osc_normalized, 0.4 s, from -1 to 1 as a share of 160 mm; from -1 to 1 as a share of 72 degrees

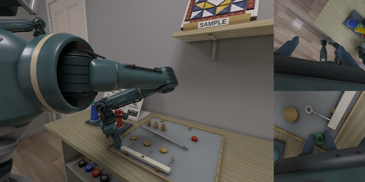R 327 -224 823, 7 -30 -95, -97 -23 0, 29. L 494 308 1231, 0 0 -100, 0 -100 0, 110. Base. Camera -224 -430 1217, 96 20 -22, 20 -98 -1

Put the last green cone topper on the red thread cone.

[0.012, 0.007, 0.155, 0.000, 0.000, 0.000, 0.99, 0.000, 0.000, 0.000, 0.000, 0.000, 0.000, -1.00, 0.000, 0.000, 0.000]
